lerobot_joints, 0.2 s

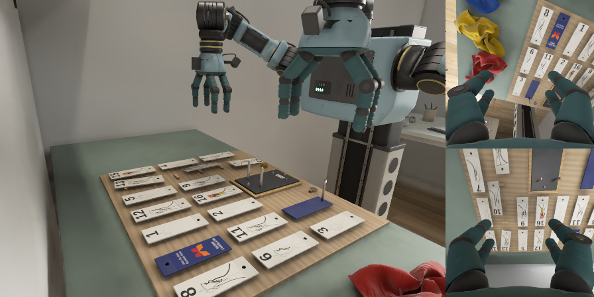R joints 126 34 -115 97 -61 83 145, 470 -131 241, 0 0 -100, 0 100 0, 90, tips 19 -52 131, 19 53 131, -19 53 131, -19 -53 131. L joints 126 47 -113 85 -67 96 -37, 510 269 290, 0 0 -100, 31 -95 0, 90, tips 19 52 131, 19 -53 131, -19 -53 131, -19 53 131. Torso joints 666. Base. Camera 837 515 357, -51 -80 -31, -85 53 3
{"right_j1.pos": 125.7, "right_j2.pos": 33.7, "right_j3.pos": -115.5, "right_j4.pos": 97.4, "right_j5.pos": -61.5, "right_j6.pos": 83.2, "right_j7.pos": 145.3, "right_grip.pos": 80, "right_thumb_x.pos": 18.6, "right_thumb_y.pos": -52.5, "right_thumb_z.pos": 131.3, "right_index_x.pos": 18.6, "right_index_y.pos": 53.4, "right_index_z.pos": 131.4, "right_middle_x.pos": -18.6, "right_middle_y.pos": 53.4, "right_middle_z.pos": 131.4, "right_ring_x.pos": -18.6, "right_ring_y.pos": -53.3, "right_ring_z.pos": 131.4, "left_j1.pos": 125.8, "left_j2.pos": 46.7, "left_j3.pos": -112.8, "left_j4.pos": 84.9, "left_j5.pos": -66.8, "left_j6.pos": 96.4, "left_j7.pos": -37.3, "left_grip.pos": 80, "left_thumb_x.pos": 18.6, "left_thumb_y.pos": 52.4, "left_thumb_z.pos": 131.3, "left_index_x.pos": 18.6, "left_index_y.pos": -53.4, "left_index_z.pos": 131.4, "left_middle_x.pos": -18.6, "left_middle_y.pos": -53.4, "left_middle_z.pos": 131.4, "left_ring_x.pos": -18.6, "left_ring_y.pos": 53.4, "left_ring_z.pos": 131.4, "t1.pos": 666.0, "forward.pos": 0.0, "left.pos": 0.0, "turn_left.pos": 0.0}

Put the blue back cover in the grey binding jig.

{"right_j1.pos": 122.5, "right_j2.pos": 34.5, "right_j3.pos": -117.3, "right_j4.pos": 91.7, "right_j5.pos": -63.8, "right_j6.pos": 82.5, "right_j7.pos": 139.1, "right_grip.pos": 62, "right_thumb_x.pos": 18.6, "right_thumb_y.pos": -41.5, "right_thumb_z.pos": 131.3, "right_index_x.pos": 18.6, "right_index_y.pos": 42.4, "right_index_z.pos": 131.4, "right_middle_x.pos": -18.6, "right_middle_y.pos": 42.4, "right_middle_z.pos": 131.4, "right_ring_x.pos": -18.6, "right_ring_y.pos": -42.4, "right_ring_z.pos": 131.4, "left_j1.pos": 128.8, "left_j2.pos": 49.9, "left_j3.pos": -116.9, "left_j4.pos": 98.0, "left_j5.pos": -65.8, "left_j6.pos": 91.0, "left_j7.pos": 2.0, "left_grip.pos": 62, "left_thumb_x.pos": 18.6, "left_thumb_y.pos": 41.4, "left_thumb_z.pos": 131.3, "left_index_x.pos": 18.6, "left_index_y.pos": -42.4, "left_index_z.pos": 131.4, "left_middle_x.pos": -18.6, "left_middle_y.pos": -42.4, "left_middle_z.pos": 131.4, "left_ring_x.pos": -18.6, "left_ring_y.pos": 42.4, "left_ring_z.pos": 131.4, "t1.pos": 666.7, "forward.pos": 0.0, "left.pos": 0.0, "turn_left.pos": 0.0}
